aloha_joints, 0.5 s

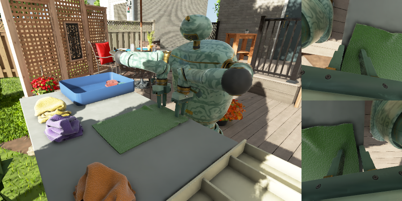R joints 114 25 -96 139 -123 94 166, 353 -51 817, 5 12 -99, -99 -16 -7, 34. L joints 118 29 -100 142 117 -95 52, 351 86 816, 5 -3 -100, 100 1 5, 34. Torso joints 152. Base. Camera 975 620 1232, -58 -72 -39, -78 62 1
[2.061, 0.509, -1.738, 2.471, 2.036, -1.666, 0.899, 0.31, 1.998, 0.445, -1.679, 2.421, -2.142, 1.641, 2.903, 0.31, 0.152, 0.000, 0.000, 0.000]

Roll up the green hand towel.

[2.059, 0.505, -1.747, 2.456, 2.028, -1.670, 0.899, 0.21, 1.996, 0.446, -1.691, 2.418, -2.161, 1.636, 2.901, 0.22, 0.152, 0.000, 0.000, 0.000]
